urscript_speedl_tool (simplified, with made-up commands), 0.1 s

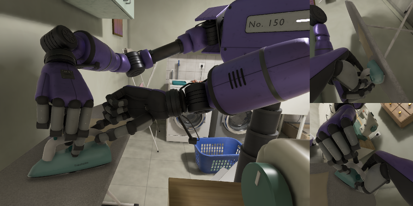R -240 277 460, -12 98 -13, 61 -3 -79, 28, tips 26 44 218, 27 120 219, 11 76 128, -17 71 114, -37 69 103. L -169 259 506, -82 33 -47, 49 0 -87, 26, tips 25 -45 218, 27 -118 220, 12 -76 122, -17 -72 111, -38 -68 101. Camera 1132, 1 29 96, 100 -4 0

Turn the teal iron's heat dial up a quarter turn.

right: speedl(in_tool([-0.015, -0.001, -0.073, 0.01, 0.01, 0.04]), a=5)
right: rq_move(212)
right: set_thumb([0.000, 0.000, 0.000])
right: set_index([0.000, 0.000, 0.000])
right: set_middle([0.000, 0.000, 0.000])
right: set_ring([0.000, 0.000, 0.000])
right: set_little([-0.005, -0.011, 0.014])
left: speedl(in_tool([-0.015, 0.002, -0.059, 0.00, 0.00, 0.00]), a=5)
left: rq_move(217)
left: set_thumb([0.000, 0.000, 0.000])
left: set_index([0.000, 0.000, 0.000])
left: set_middle([-0.009, 0.003, 0.024])
left: set_ring([0.000, 0.000, 0.000])
left: set_little([0.000, 0.000, 0.000])
